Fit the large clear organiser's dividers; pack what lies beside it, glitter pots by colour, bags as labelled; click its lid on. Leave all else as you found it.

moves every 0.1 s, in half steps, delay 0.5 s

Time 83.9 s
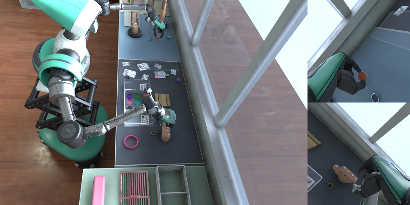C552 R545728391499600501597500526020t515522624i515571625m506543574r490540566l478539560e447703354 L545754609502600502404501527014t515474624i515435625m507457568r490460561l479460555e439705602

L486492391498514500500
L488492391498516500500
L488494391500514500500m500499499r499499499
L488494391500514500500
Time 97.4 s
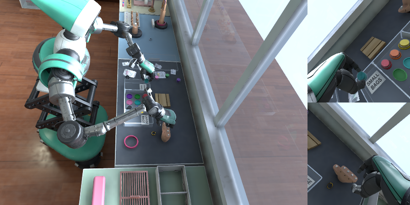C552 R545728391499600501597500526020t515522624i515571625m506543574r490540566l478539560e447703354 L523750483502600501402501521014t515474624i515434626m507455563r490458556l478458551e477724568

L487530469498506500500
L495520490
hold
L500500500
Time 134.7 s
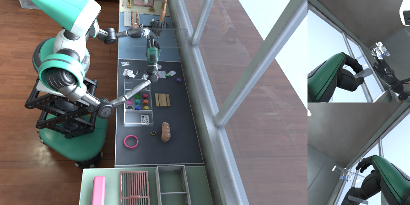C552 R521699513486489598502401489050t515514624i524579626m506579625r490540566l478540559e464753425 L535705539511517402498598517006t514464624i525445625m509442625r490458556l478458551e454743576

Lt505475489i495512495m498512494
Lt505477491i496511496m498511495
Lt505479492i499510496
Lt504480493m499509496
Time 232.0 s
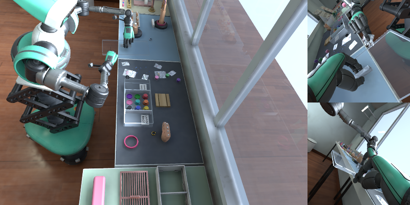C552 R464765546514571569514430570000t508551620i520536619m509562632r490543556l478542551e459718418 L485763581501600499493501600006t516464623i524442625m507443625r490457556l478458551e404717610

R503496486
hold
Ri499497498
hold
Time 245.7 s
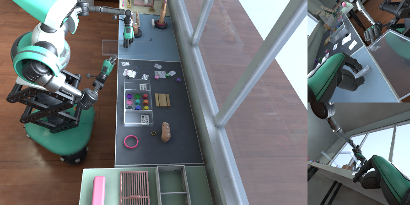C552 R464779553542522588509403520000t510552620i520538620m508562632r490543556l478542551e441748435 L484763581501600500493501600006t516464623i524442625m507443625r490457556l478458551e404717610

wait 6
R498502496503502514500
R497494492509506527500
R497492488511508533500
R499492486511508531500
R497492488511508531500
R497496490511508527500e487510489
R497498492510506523500
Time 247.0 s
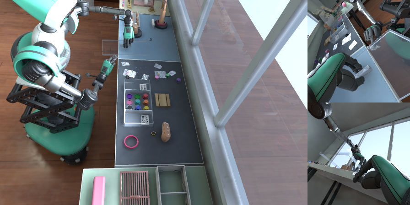C552 R464778552541522588516403517000t510552620i520538620m508562632r490543556l478542551e441749435 L485763581501600499493501600006t516464623i524442625m507443625r490458556l478458551e404717610

R499498494508504517500
hold
R500502498500502504500
hold
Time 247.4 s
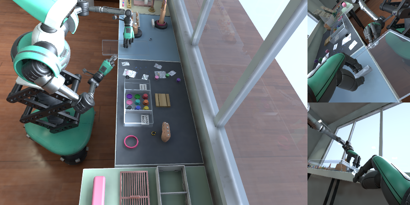C552 R463776550541524588538408507000t510552620i520538620m508562632r490543556l478542551e437752431 L485763581501600499493501600006t516464623i524442625m507443625r490458556l478458551e404717610

R502504500
hold
Ri501505502
hold
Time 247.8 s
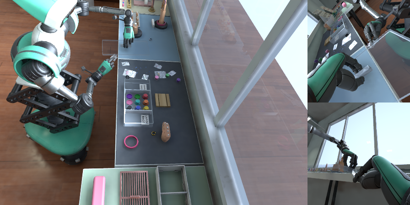C552 R462775549541523588547412502000t510552620i520538620m508562632r490543556l478542551e435753430 L485763581501600499493501600006t516464623i524442625m507443625r490458556l478458551e404717610

Ri501505502
Ri502513505
Ri501513505
Ri501513505
Ri500512503
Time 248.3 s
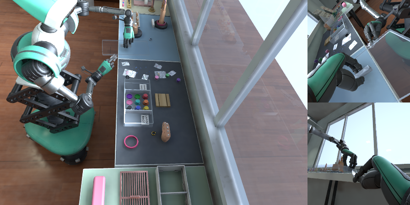C552 R462775549541523588547412501000t510552620i521540621m508562632r490543556l478542551e435753430 L485763581501600499493501600006t516464623i524442625m507443625r490457556l478458551e404717610

Ri499511503
Ri498510502
Ri498512502
hold
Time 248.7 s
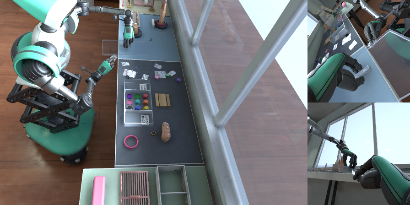C552 R462775549541523588547412501000t511552620i522548625m509562632r490543556l478542551e435753430 L485763581501600499493501600006t516464623i524442625m507443625r490458556l478458551e404717610

Ri499513502
Ri499513502
Ri499513502
Ri499514502
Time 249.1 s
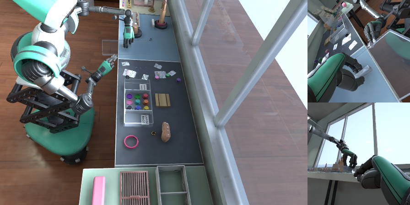C552 R462775548541524588547412501000t512553620i521555627m508562632r490543556l478542551e435753430 L485763581501600499493501600006t516464623i524442625m507443625r490458556l478458551e404717610

hold
hold
Ri499514502
hold
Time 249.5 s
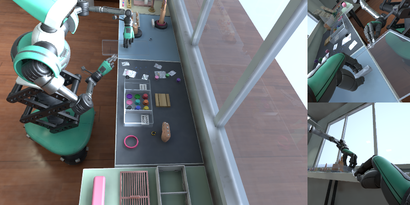C552 R462775548541524588547412502000t513555619i521559627m507562632r490543556l478542551e435753430 L485763581501600499493501600006t516464623i524442625m507443625r490458556l478458551e404717610

hold
Ri499512501
Ri499510501
Ri500508500
Ri500509500
Ri500506500
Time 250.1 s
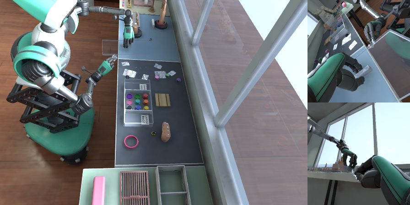C552 R462775548541524588547412502000t518557618i521566629m507560631r490543556l478542551e435753429 L485763581501600499493501600006t516464623i524442625m507443625r490458556l478458551e404717610

Ri500506499
Ri500506499
Ri500509499
Ri500513498
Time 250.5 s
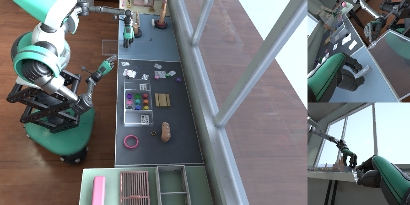C552 R462775548541524588547412502000t519563615i520578629m505538620r490543556l478542551e435753430 L485763581501600499493501600006t516464623i524442625m507443625r490457556l478458551e404717610

Ri500512497
hold
Ri500506498
hold
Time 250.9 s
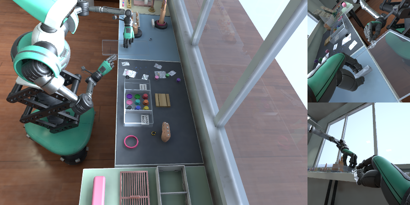C552 R462775548541524588547412502000t519564615i521586629m505538620r490543556l478542551e435753430 L485763581501600499493501600006t516464623i524442625m507443625r490458556l478458551e404717610

hold
Ri501506499
hold
Ri501506498
hold
Ri500501500
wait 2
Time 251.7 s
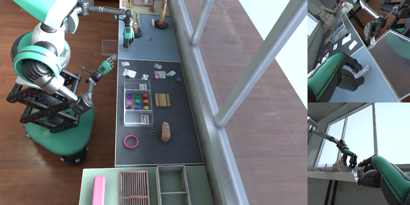C552 R462775548541524588547412502000t519564614i520597627m505538620r490543556l478542551e435753430 L485763581501600499493501600006t516464623i524442625m507443625r490457556l478458551e404717610

hold
hold
hold
hold
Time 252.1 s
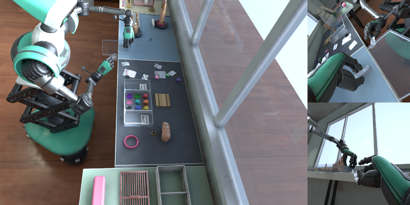C552 R462775548541524588547412502000t519564614i521603625m505538620r490543556l478542551e435753430 L485763581501600499493501600006t516464623i524442625m507443625r490458556l478458551e404717610

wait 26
R497496488495496488500i500502500
R494490474490494479500
R493486471488494475500
R493486473487494473500
R492486477487492473500i500502499
R490486483487492473500e524472476
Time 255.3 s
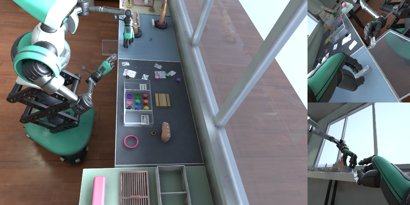C552 R462775548541524588547412502000t519564614i521602625m505538620r490543556l478542551e435753430 L484763581501600499493501600006t516464623i524442625m507443625r490458556l478458551e404717610

R491486489487492473500
R493488491490494477500i500503499
R493494495495496486500i500503499
hold
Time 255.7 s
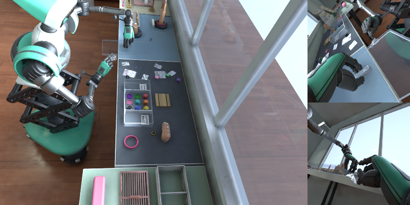C552 R461772542542524588528405512000t519567613i521602625m505538621r490543556l478542551e439750423 L484763581501600499493501600006t516464623i524442625m507443625r490458556l478458551e404717610

hold
hold
Rm499493495
Rt498500500i500503499m499494495
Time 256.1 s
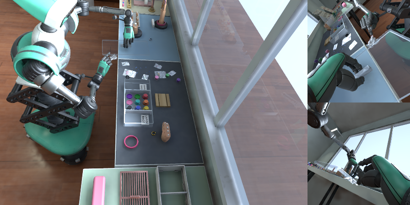C552 R459769540542523588510403521000t520567613i521601626m505539621r490543556l478542551e443745418 L484763581501600499493501600006t516464623i524442625m507443625r490458556l478458551e404717610

Rt496483509i500504499m501507502r500495505l501499501
Rt495459515m503534509r500496532l503493516
Rt494439512i500504498m500557506r497526561l502502543
Rt494436505i500502499m498555502r496561559l496535555
Rt500457498m498533498r497568535l492568536
Rt501475495m498512497l494557512
Rt501489497m499508497r501517498l495530497
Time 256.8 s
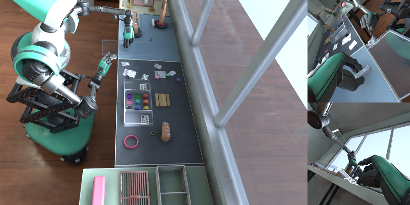C552 R459769540541523588509403521000t519565614i521602626m505540622r490542557l478542551e443744418 L484763581501600499493501600006t516464623i524442625m507443625r490457556l478458551e404717610

Rm499506498r501506498l499510496
Rt500493498i500495502m499498500r500501499l498498501
Rt501503501i500494502m499494501r500499500l498495503
Rt502504501i501494502l498495503
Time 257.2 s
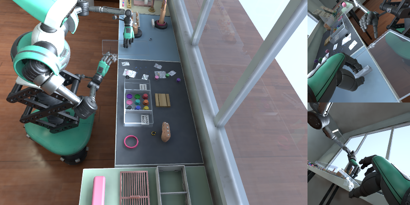C552 R459769540541523588509403521089t514498626i521605624m505599628r487589624l478569608e443744418 L484763581501600500493501600006t516464623i524442625m507443625r490458556l478458551e404717610

Rt502513504i501494502m500494501l499495502
Rt502510502i501494501m500494500l499494502
Rt501510502i500494501m500494500l499494502
Ri500494501m500494500l499494502
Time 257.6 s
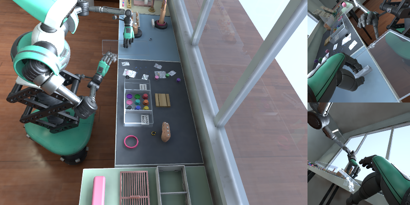C552 R459769540541523588509403521096t515487623i521605624m504605625r488606621l473599605e443744418 L484763581501600500493501600006t516464623i524442625m507443625r490457556l478458551e404717610

Rt501508501i500494501m500494500l499494501
Rt501508501i500494501m500494500l499494501
Rt501507500i500495500m500494499l499494501
Rt501505499m500494499l500494501
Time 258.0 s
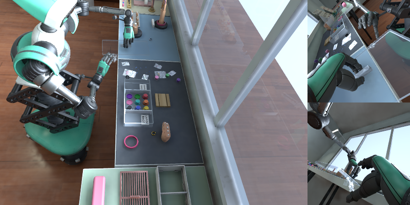C552 R459769540541523588509403521086t517496625i522597627m503596627r487605622l471590609e443744418 L484763581501600499493501600006t516464623i524442625m507443625r490457556l478458551e404717610

Rt501504499i499498500m500494499l500494501
Rt501505500i499496500m500495500l500494500
Rt500506500m500495500l500494500
Rt500506500i500497500m500496500l500494500
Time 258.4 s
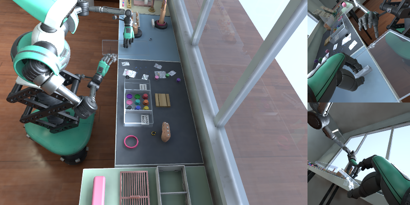C552 R459769540541523588509403521067t518506627i522588628m503588627r487605622l470580611e443744418 L484763581501600499493501600006t516464623i524442625m507443625r490457556l478458551e404717610

R502502504t500504499i500498500m500496500l500494500
R504502504t500503499i500498500m500496500l501495500
R504502504t501503499m500496500l502495500
Rt501503500m500496500l502495499
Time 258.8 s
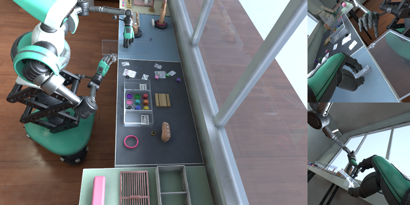C552 R459769540541523588509403521058t519511626i521585628m504582626r487605622l470573612e443744418 L484763581501600499493501600006t516464623i524442625m507443625r490458556l478458551e404717610

Rt500502500l502495499
Ri500499500l502495499
Rt502502500i500501500
Rt522513498i501512498m500509502r500501499
